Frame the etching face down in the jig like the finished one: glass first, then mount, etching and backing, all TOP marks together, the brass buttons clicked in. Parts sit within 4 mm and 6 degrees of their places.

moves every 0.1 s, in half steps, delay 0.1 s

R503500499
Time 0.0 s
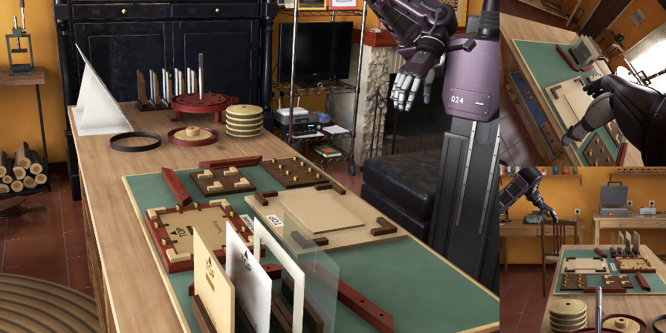C521 R597573548500600500430500429081t513490603i518589604m503590605r489590602l476588586e581509621

hold
Ri501500500r500491501l500498501
Rm501500500r500464495l502480506
Ri502500500m502500500r502447473l505455497
Rr502457456l506449473
Rl503469461
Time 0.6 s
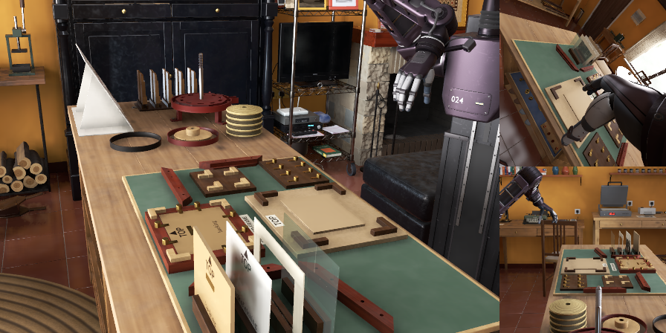C521 R597573548500600500430500429081t513490603i520589604m505590605r491536577l481542582e581509621

Rl502490471
Rl500500487
Rr500501496l501500496
Rt506503501i500503499m500501500
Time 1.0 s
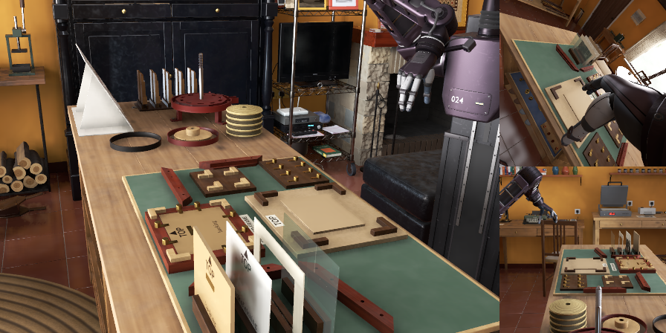C521 R597573548500600500430500429081t513489603i520589604m505590605r491533559l482532552e581509621

Rt531522501i501510495m500508499r500499504l501500501
Rt548548490i502522487m499521494r499510530l499501515
Rt542569472i502526481m499528489r495547544l493522534
Rt509574461i502524480m499525486r494584520l485558527
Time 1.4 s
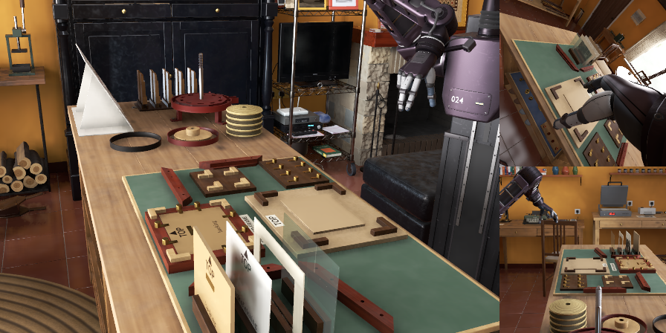C521 R597573548500600500430500429072t554520600i521604597m505605602r491535577l482532561e581509621

Rt486554468i501512488m499518487r495576494l484568502
Rt484527484i500503497m499508493r499535488l491542491
Rt490509495i500500499m500501499r500508494
Rt496498505i501493507m500473516r501490507l500501499
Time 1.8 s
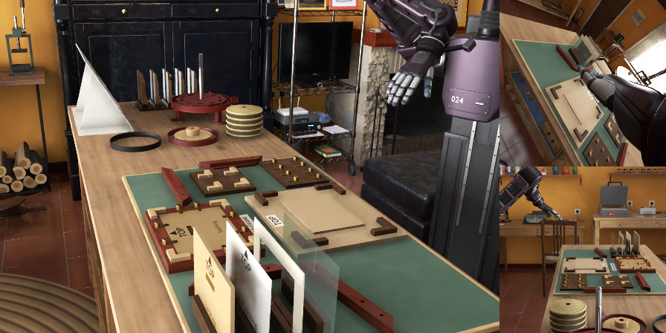C521 R597573548500600500430500429025t551584564i522619584m504626589r486615589l468597577e581509621

Rt492491511i502485513m500428510r503452512l501482509
Rt486485513i502479514m501413474r505421487l509446503
Rt481485509i501485509m501439452r505433458l513436476
Rt485492503i501491504r503467451l510457460
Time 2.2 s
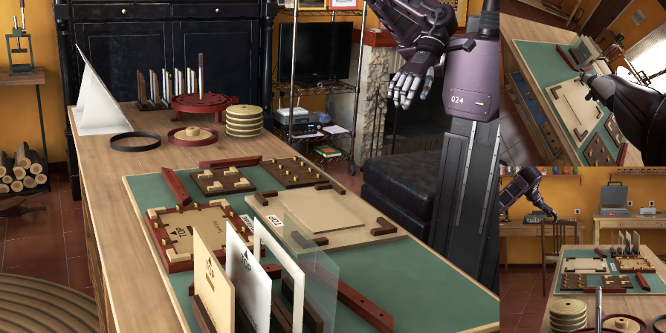C521 R597573548500600500430500429000t535571578i524598600m505535574r491537579l476544580e581509621

Rt492496501i500495502l506488468
Rt498498501m500500494r500500490l503500486
Rt500497501m500501495r500500496l501501496
R494504511l500500498
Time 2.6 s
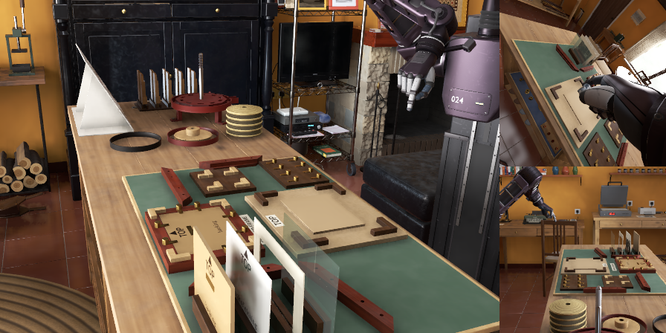C521 R597573548500600500430500429000t528568579i524593602m505533556r492531550l482531547e581509621

R479510524500498500500i500499500r500500499l500500499
R458520545
R438532565500496500500
R422540580500494500500e448540598
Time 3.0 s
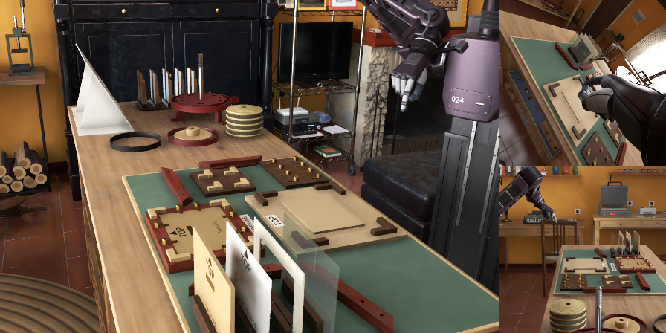C521 R590577556500600500431500428000t528565579i524592602m505534553r492531549l482531546e574512631

R414544590500492500500e450550616
R411544593502492501500e452568627
R410544595502490501500e458592634
R409546595502490501500e470614638
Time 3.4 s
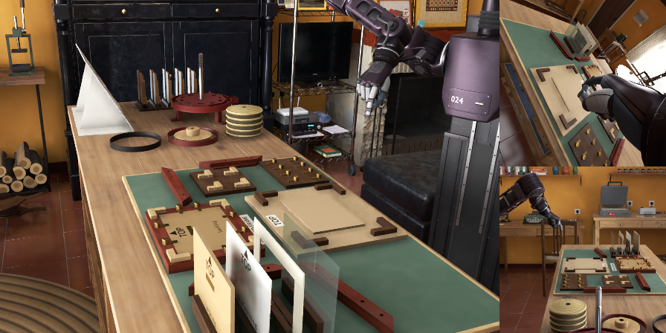C521 R574584572501600500435500424000t528565579i524592602m505534553r492531549l482531546e564526655

R409546595499492502500e490616635
R408546597499492502500e510614625
R408546597501492503500
R409546595502492501500
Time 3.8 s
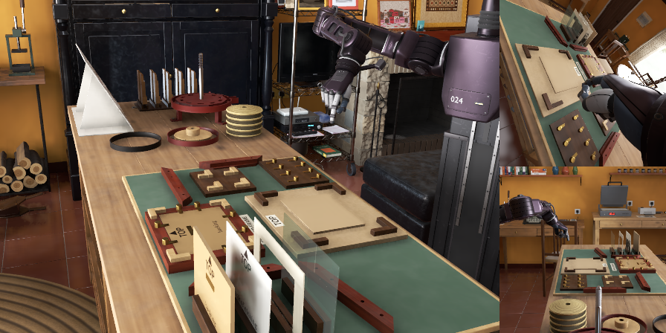C521 R555594591500600499440500420000t528565579i524592602m505534553r492531549l482531546e565548681

R409546595502494501500
R408546597502496501500
R408546597
R406546596
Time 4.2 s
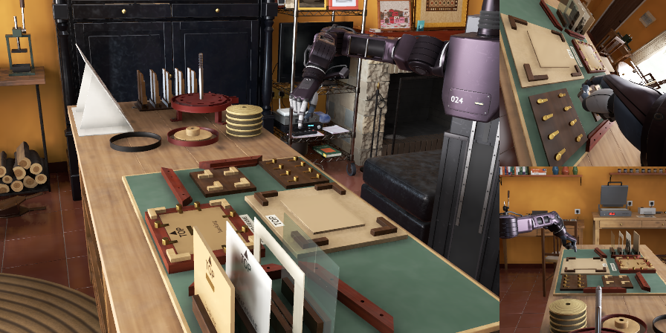C521 R536603611501600500443500418000t528565579i524592602m505534553r492531549l482531546e573560694

R407544592
R407546592
R409544593
R414542590
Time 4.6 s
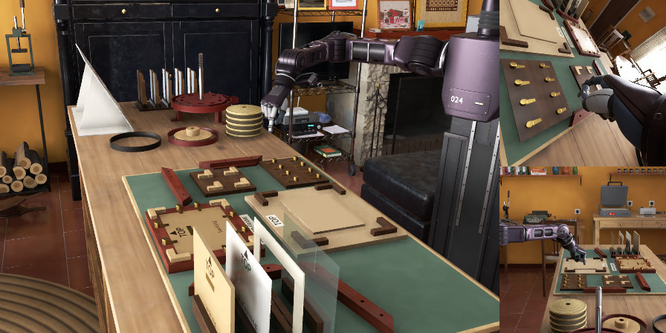C521 R517613630501600500443500418000t528565579i524592602m505534553r492531549l482531546e575563697

R422538580
R433532567
R445526552
R464516536
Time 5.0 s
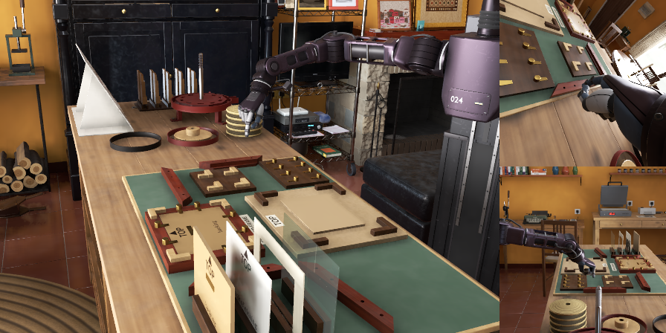C521 R502620646501600500443500418000t528565579i524592602m505534553r492531549l482531546e572561693

R484506515
hold
R503498497499498502500
hold
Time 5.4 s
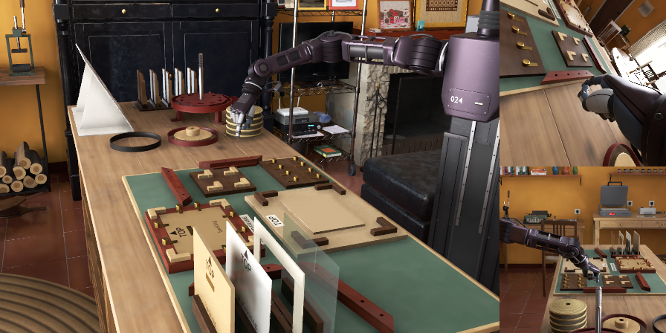C521 R498622649500600500443500418000t528565579i524592602m505534553r492531549l482531546e570561691

hold
R503498499 B501500501
B507501508
B517503520
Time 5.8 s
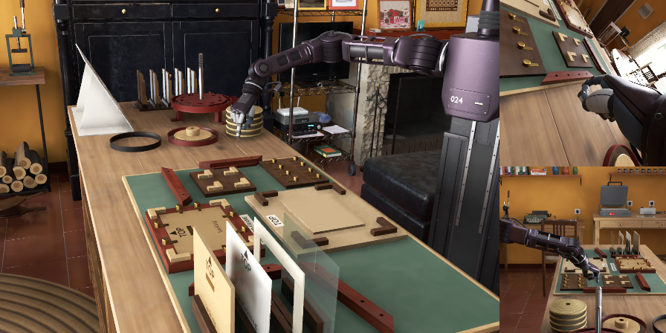C521 R498622648500600500444499417000t528565579i524592602m505534553r492531549l482531546e569561690

B530506534
B541509547
B549512558
B556514566
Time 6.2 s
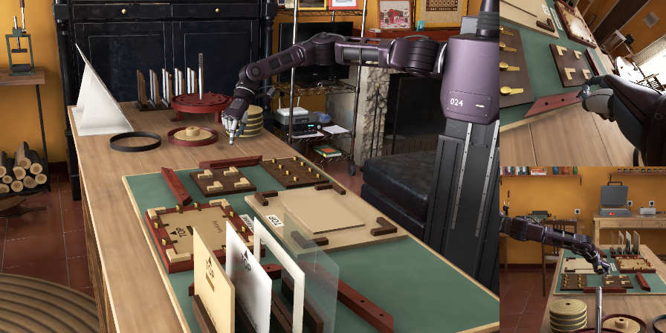C521 R490622617500600500453499412000t528565579i524592602m505534553r492531549l482531546e554561661

B561515572
B563516574
B564516576
B562516573
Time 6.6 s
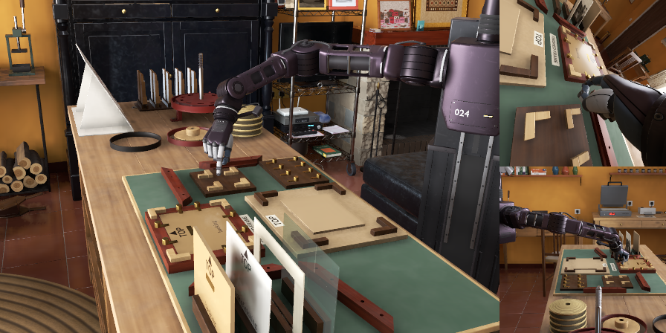C521 R484622554500600500473500404000t528565579i524592602m505534553r492531549l482531546e537561611

B559514569
B553513562
B544510551
B534508540
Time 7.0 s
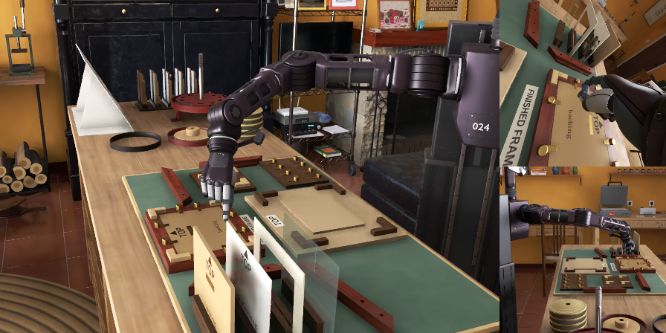C521 R490622496500600500492500400000t528565579i524592602m505534553r492531549l482531546e531561566

B523505528
B511502514
hold
hold
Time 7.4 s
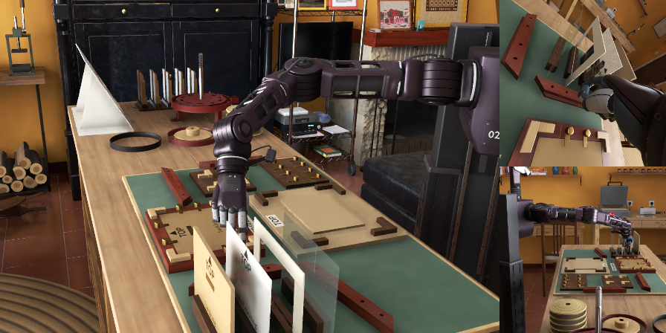C521 R496622477500600500499500400000t528565579i524592602m505534553r492531549l482531546e531561553

hold
hold
hold
hold
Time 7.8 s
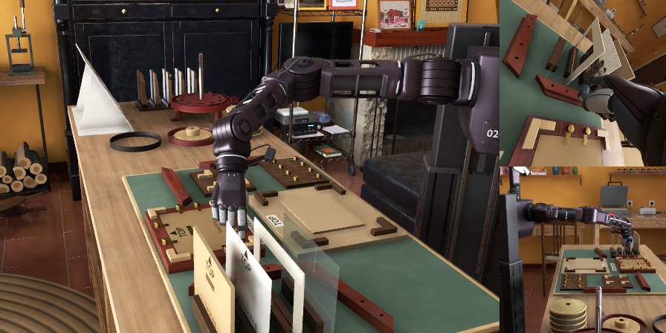C521 R495622478500600500499500400000t528565579i524592602m505534553r492531549l482531546e531561553

hold
R490504492
R481514481500498500500
R491528473
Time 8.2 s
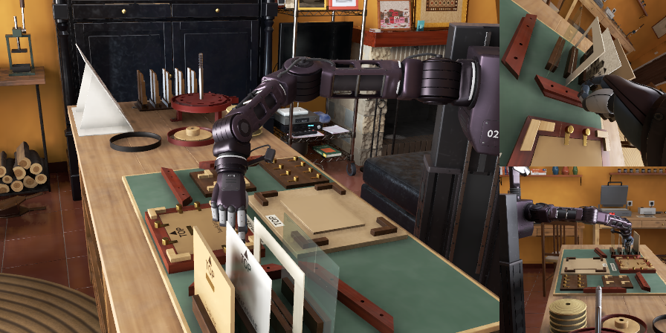C521 R494622477500600500499500400000t528565579i524592602m505534553r492531549l482531546e531561549

R506538472
R514536479499498502500
R512528490e503516486
R508514496e502514494
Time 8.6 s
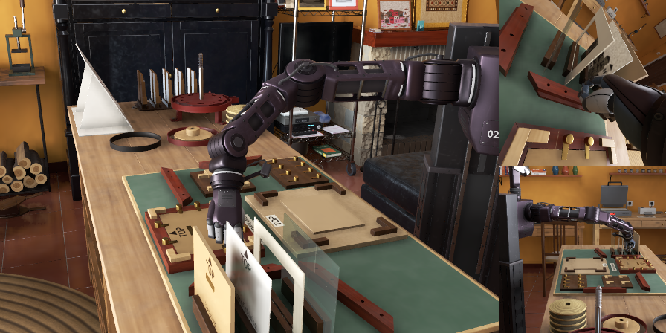C521 R494630472500600500501500400000t528565579i524592602m505534553r492531549l482531546e532562543

R504506499
hold
hold
hold
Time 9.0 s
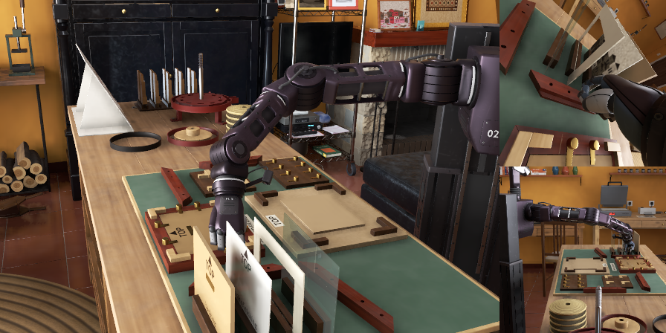C521 R495631471499600499501499400000t528565579i524592602m505534553r492531549l482531546e532563543

hold
hold
R506496502
hold
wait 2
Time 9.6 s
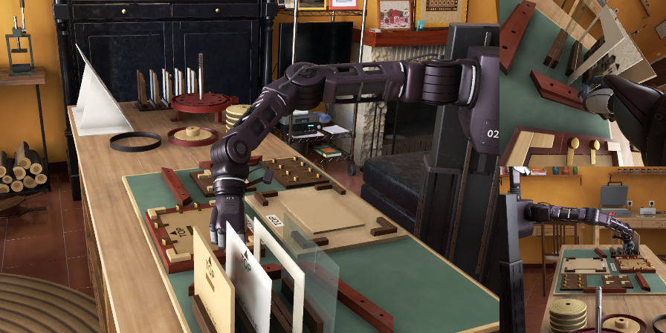C521 R495631472499600499501499400000t528565579i524592602m505534553r492531549l482531546e532563543

R506504500501500498500
R507512498
R506520500
R504524499
R502520501
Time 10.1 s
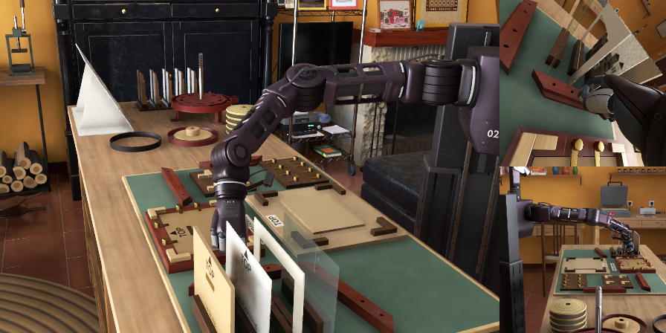C521 R496635472500600500501500400000t528565579i524592602m505534553r492531549l482531546e532564542

R502512501
R499506510
R496502522
R491498531
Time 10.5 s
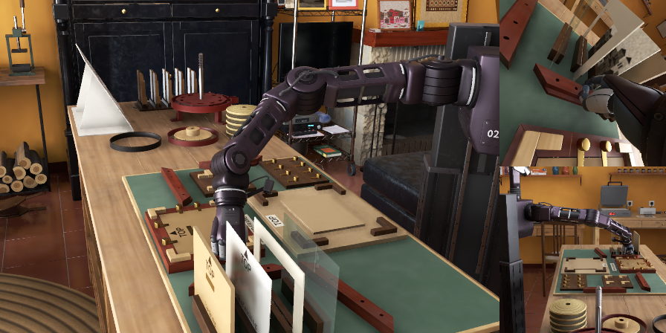C521 R495637473500600500501500400000t528565579i524592601m505534553r492531549l482531546e532565542

R490498535i500499501
R490498533
R495498526
R498498516
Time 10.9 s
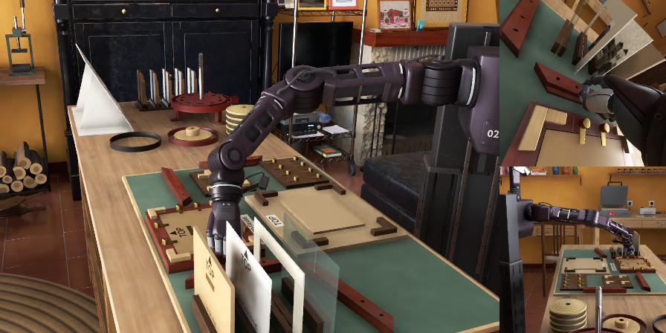C521 R493637479500600500501500400000t528565579i524592602m505534553r492531549l482531546e532565547

R501498509
hold
R502498501
hold
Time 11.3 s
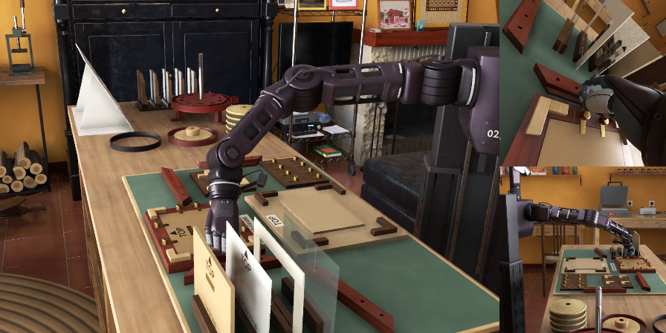C521 R492637480500600500501500400000t528565579i524592602m505534553r492531549l482531546e532565547

hold
Ri500501500
R504494499
R504488499
R503480499
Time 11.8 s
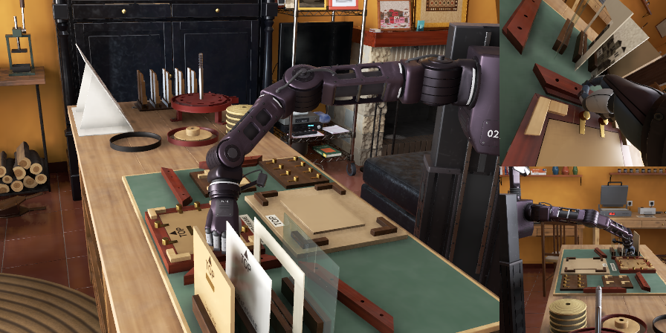C521 R492635480500600500501500400000t528565579i524593602m505534553r492531549l482531546e531565548

R503472499
R500468506
R498466516
R495468526
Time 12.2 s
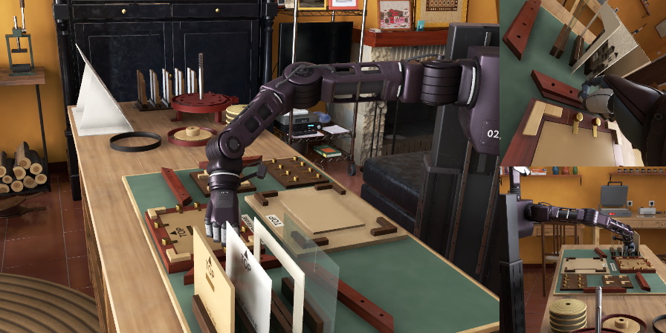C521 R492630482500600500501500400000t528565579i524593602m505534553r492531549l482531546e531564551

R491474531
R492484527
R497490514
hold
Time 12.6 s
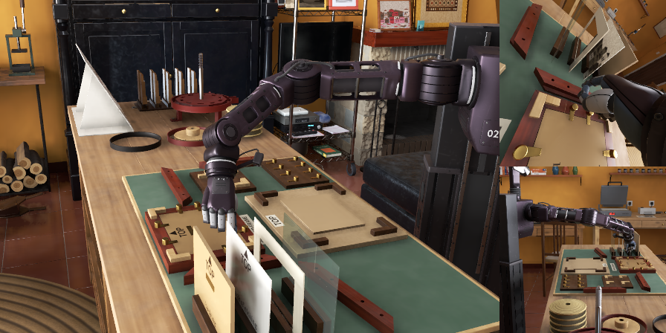C521 R490627486500600500501500400000t528565579i524593602m505534553r492531549l482531546e532563555

hold
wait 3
Rt500499502m500500501
Rt499487514i498499501m500499511r500500501
Rt494464525i497498501m500507533r500501502l500500501
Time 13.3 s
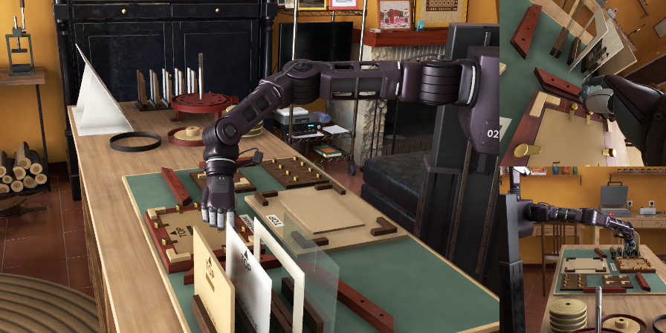C521 R490627486500600500501500400000t528563584i524593602m505533556r492531549l482531546e532563555

Rt490440523i496497502m500535548r500500503l501500501
Rt487438510i497497501m502554538r500502505l501501503
Rt489456500m503547518r500502505l501500502
Rm499527502
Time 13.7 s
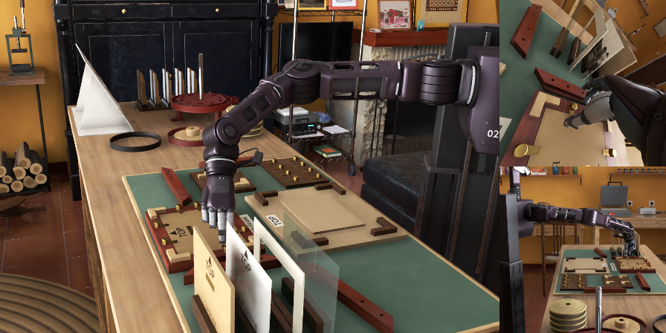C521 R490627486500600500501500400080t514493605i520589604m506584606r492533555l482532548e532563555

Rl500500501
hold
R503494497501494504500t500513501i500484501m500488500l500501501
R506484494501488509500t500515501m500488500l500501501
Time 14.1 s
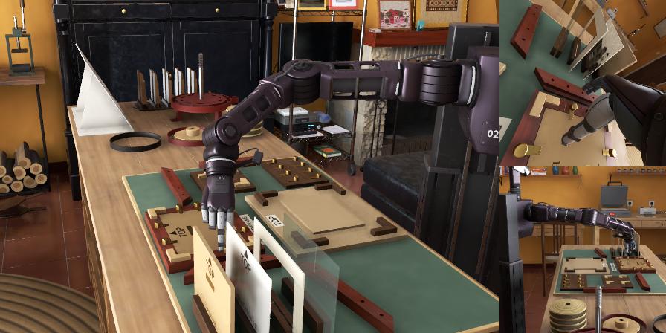C521 R490626486499600500502500400080t513493604i520585605m505586605r492534556l482532549e532563555

R511480483500478517500t500514501i500487501m500488500
R514482473498468525500t500512500i500488500m500488500
R516488461494462530500t500507500i500495500m500488500
R516494455493460531500t500506500i500496500m500493500
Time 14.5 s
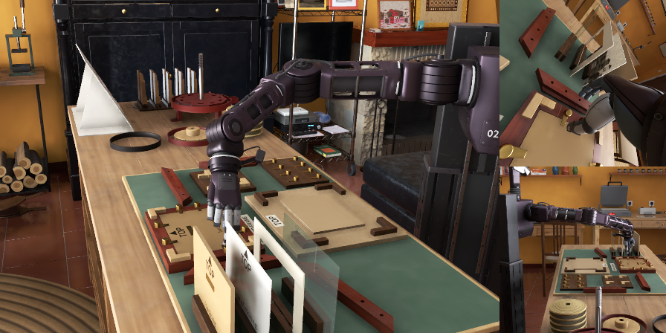C521 R491623481485599497521500402046t513510605i520567605m505569605r492534556l482533550e531562554

R517506453493468525500t500504500i500497500m500495500
R518518456495484513500t500506499i500496499m500498499r500500499
R515526465t502523495i499487498m500489497r500500498l500500498
R509526482t501508499i500496499m500495499r500500499l501500500
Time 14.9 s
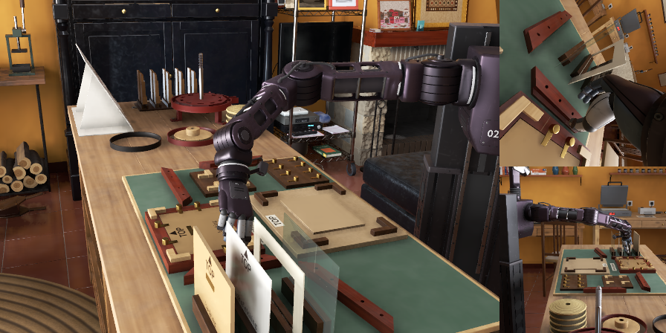C521 R494627472474596490535500406022t513525603i519559604m505560604r492534555l482533549e531563549

R504520495t500495501i500502501m500502501r500500501l500500501
R504512501l500500501
hold
Rm500501500
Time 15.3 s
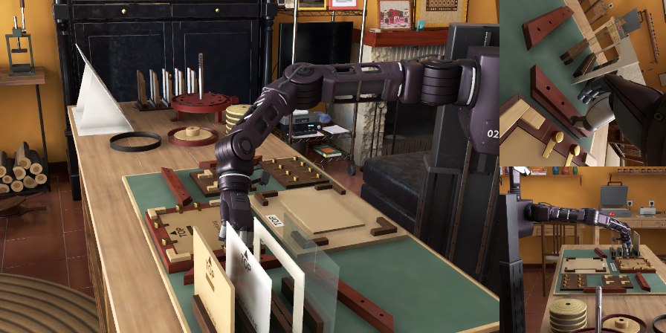C521 R494629472475596490535500406035t513516604i520563606m505564605r492534556l482533550e531564547

hold
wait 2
R501508503
R501516504
R501524503
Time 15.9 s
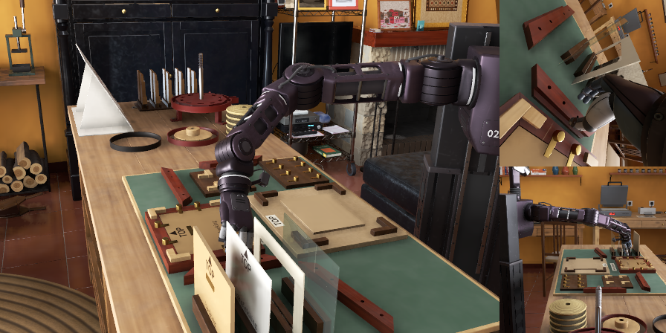C521 R494631472475596490535500406036t513515605i520563606m505564605r492534556l482533550e531564547

R502522501
R503520499
R502512501
R504506501
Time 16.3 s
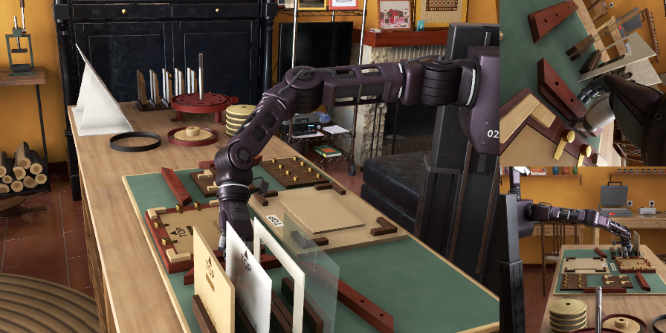C521 R494635472475596490535500406036t513515605i520563606m505564605r492534556l482533550e532566545

hold
hold
Rt500506500i500494500m500495500
hold
Ri500494500m500495500
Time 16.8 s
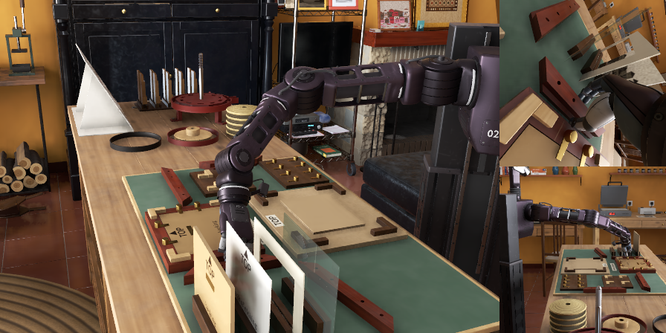C521 R494636472475596490535500406029t513518605i520559606m505561605r492534556l482533550e532566545

Rt500505500i500494500m500495500
Rt500504500i500494500m500495500
Rt500499500i500499499m500495500
Rt500505499i500496499m500499500
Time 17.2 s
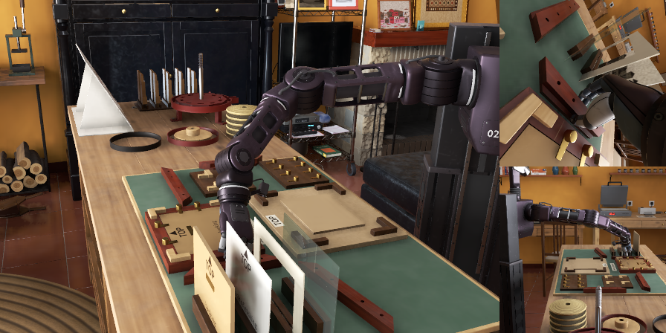C521 R494635472475596490535500406024t512520605i520556606m506556605r492534556l482533550e532566545

Rt501512497i499494498m500497498r500500498l500500499
Rt502519495i499492498m499495498l501500498
Rt502519494i499491497m499494497r500500497
Ri499490497m500493497l501500498
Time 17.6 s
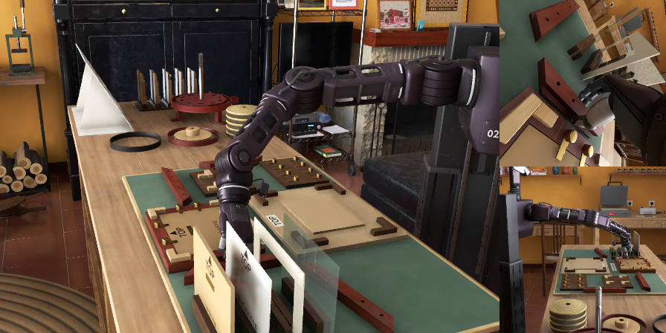C521 R494636472475596490535500406023t512520605i520555606m505556605r492534554l482533549e532566545

R503500499t503519495r500500498l501500498
Rm500494498r500500498
Rr500500498l500500498
hold
Rr500500498l500500498
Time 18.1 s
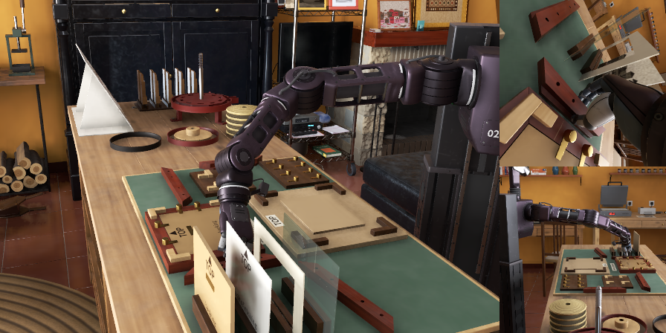C521 R494635472474596490535500406022t512520605i520555605m505556605r492534550l483533545e532566545

hold
Rr500500498l500501498
R503496499
R503486499e501484498
R503468499r499501499l500501499e501468498
R504450499e500454500
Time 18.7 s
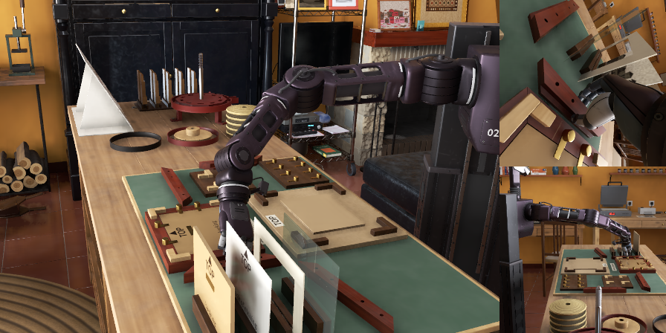C521 R494633472475596490535500406021t513521605i520555605m505555605r492534548l482534543e532563545

R506440502e501450504
R504440501e499450502
R502446501r500501499l500501500e500452500
R502454501e501456498
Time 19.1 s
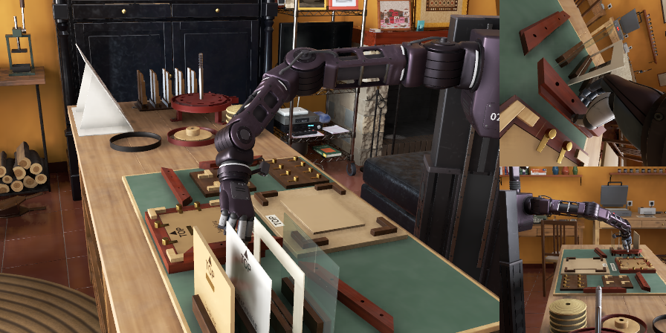C521 R494622472475596490535500406021t513521605i520555605m505555605r491535548l482535543e532553546

R503454499e501456498
R504456501e501458498
R504456499e501456496
R504466501e500458494
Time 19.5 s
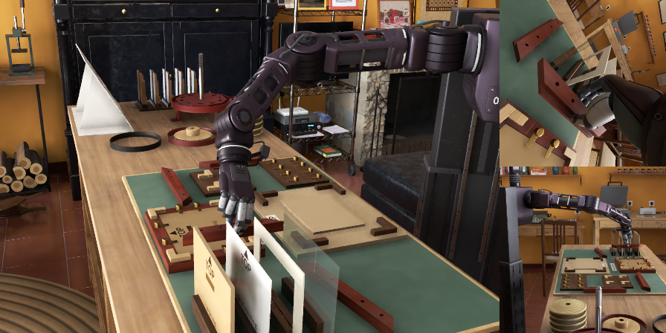C521 R494613472475596490535500406021t513521605i520555605m505555605r491535547l482535543e532544546

R502478501e500474494
hold
R502498501
hold
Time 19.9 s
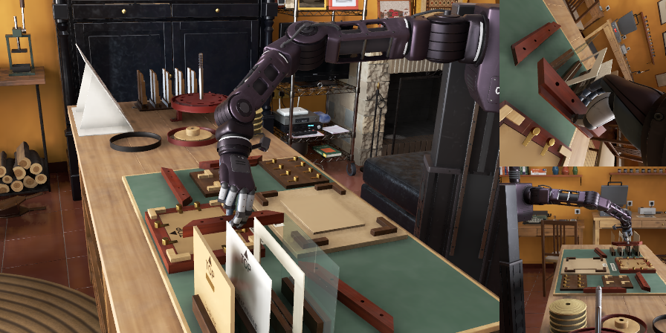C521 R494611472475596490535500406021t513521605i520555605m505555605r491535547l482535543e532541545

hold
R526500516501502503500
R549506535
R580512556500506500500
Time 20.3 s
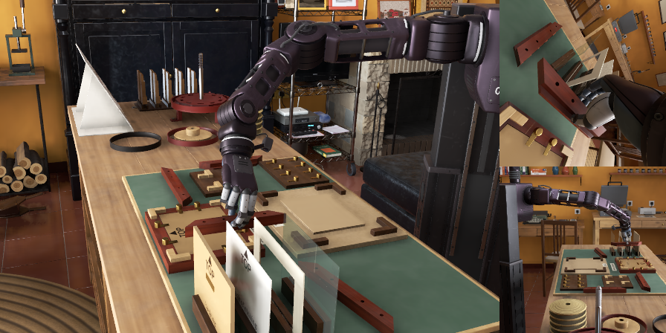C521 R498612475473596491534501406021t513521605i520555605m505555605r491535547l482535543e531540550

R598516569500508500500
R606516572500510500500e511488593
R605516569500512500500e513480577
R603516567501512498500
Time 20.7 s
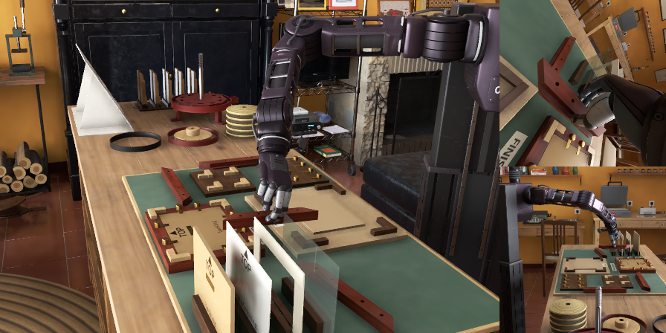C521 R516615489472596493528501404021t513521605i520555605m505555605r491535547l482535543e534538569

R604518565501510498500
R602518564500510500500
R603520567498512499500e534530578
R605522569498512499500e541544576
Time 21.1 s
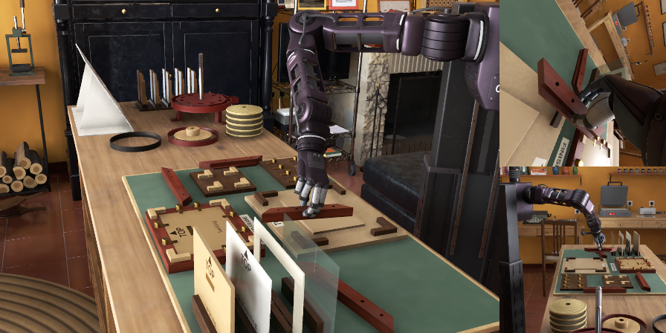C521 R539620504472596495519500402021t513521605i520555605m505555605r491535547l482535543e539540583

R593526561500508500500e540546565
R572530547500506500500e532538546
R547532530e509514510
R524530515e482484472
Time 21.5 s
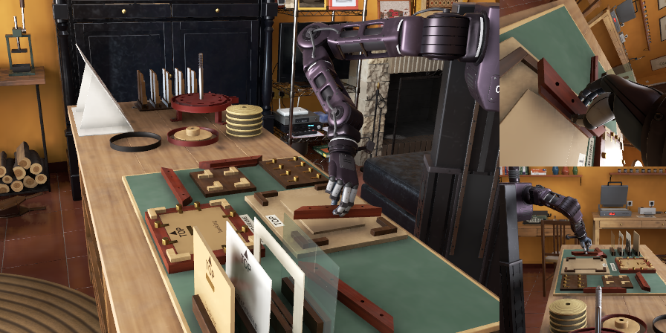C521 R551625513472596495515500401021t513521605i520555605m505555605r491535547l482535543e545547592

R511520504503500499500e474474461
R507510498e482484472
Re493494489
R503500499
